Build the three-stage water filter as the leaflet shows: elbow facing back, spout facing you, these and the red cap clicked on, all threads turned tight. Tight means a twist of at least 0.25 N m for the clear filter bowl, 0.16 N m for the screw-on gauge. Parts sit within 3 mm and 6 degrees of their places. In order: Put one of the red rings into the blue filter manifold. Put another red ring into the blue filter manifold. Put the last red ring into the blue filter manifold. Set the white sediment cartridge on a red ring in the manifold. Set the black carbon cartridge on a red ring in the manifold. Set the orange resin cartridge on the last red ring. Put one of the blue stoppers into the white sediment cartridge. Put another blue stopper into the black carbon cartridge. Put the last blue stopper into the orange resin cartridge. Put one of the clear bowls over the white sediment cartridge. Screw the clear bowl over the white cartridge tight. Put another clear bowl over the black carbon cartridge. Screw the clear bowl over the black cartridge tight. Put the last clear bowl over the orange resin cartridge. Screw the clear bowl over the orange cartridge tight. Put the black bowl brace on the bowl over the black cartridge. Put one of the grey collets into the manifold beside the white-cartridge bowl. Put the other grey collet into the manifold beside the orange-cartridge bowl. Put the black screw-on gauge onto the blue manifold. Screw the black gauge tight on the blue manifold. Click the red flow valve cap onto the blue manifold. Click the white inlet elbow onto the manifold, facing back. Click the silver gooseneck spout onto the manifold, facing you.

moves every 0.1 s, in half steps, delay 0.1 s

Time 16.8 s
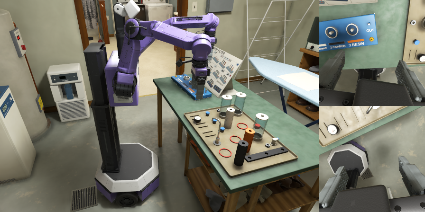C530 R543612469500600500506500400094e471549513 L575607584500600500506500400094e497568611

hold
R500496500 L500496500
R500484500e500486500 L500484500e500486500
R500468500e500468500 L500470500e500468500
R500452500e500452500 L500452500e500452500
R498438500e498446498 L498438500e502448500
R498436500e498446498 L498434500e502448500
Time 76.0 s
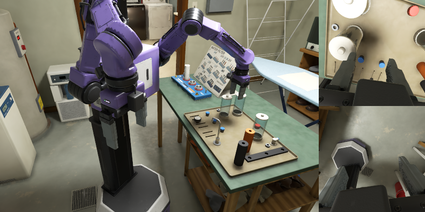C530 R481582355500600500443500418094e452519433 L605639503499600501538501407056e535538495

L492510346e499504496
L486512348498504498500e505510493
L483512350e505518485
L479514351498504500500e508524480
L475514352e510528478
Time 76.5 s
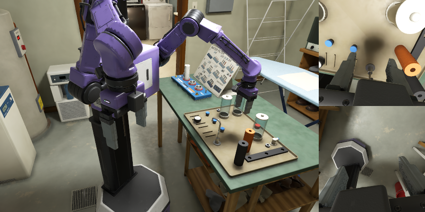C530 R481582355500600500443500418094e452519433 L602641471500600501535501406056e535540493

L470514355498504500500e516530480
L466514356e514536477
L463514361e517540476
L462512367500502498500e515544474
L462510379500504498500e515546474
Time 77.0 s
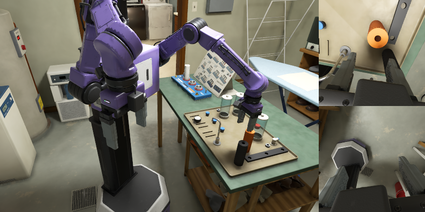C530 R481582355500600500443500418094e452519433 L596644444500600501534501406056e537546488

L467510403e512542477
L475508430498502500500
L486504460
hold
L497500495
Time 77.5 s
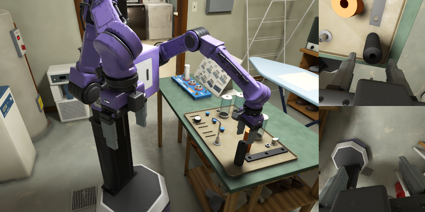C530 R481582354500600500443500418094e452519433 L590645427500600501532501405056e540554484

hold
hold
L500528500e513512503
L500558502e521528502
L500580502
L502582502
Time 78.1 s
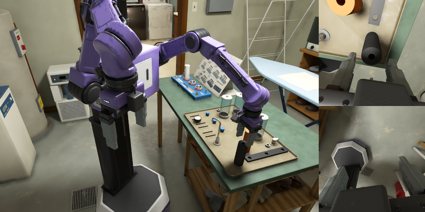C530 R481582355500600500443500418094e452519433 L590649427500600500532500405056e541556484

L500568500
L498552500
L498530500
hold
hold
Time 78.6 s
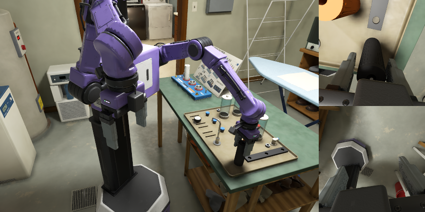C530 R481582355500600500443500418094e452519433 L590662427500600500532500405056e544564482

hold
L500500500
hold
L500500500500500500460
L500500500500500500460
L500500500500500500460
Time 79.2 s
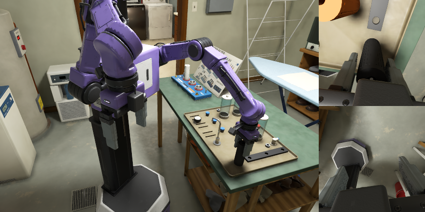C530 R481582355500600500443500418094e452519433 L590663427500600500532500405039e544564482

L500500500500500500490
L500478500500500500490
L500440502500500500490
L503400505
L503374514
L506362521
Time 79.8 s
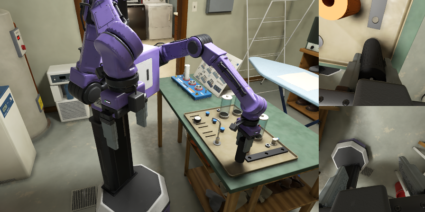C530 R481582354500600500443500418094e452519433 L591655427500600500532500405039e543560483

L508360529
L512362536
L515362542
L518376557
L523400579
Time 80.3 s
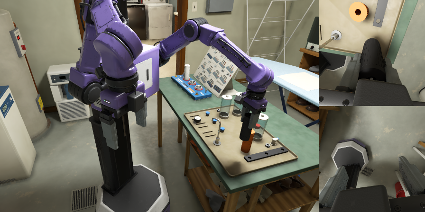C530 R481582355500600500443500418094e452519433 L593624434500600500532499405039e538542494

L528434604500498500500
L533462626
L533482638
L528490645502498502500e502460587
L524494646502498502500
